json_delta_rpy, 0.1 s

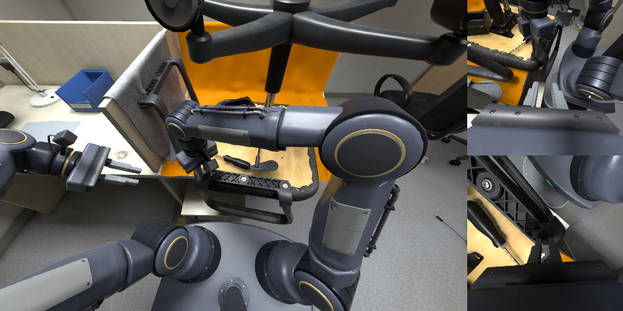R 288 154 111, 0 -1 -100, -78 62 0, 14. L 204 317 181, 20 -74 -64, -97 -26 0, 26. Base. Head 9 54. Camera 42 12 571, 57 9 -81, 15 -99 0

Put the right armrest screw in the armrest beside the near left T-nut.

{"right": {"position": {"x": 0.8, "y": -0.9, "z": 0.1}, "grip": 0.00}}
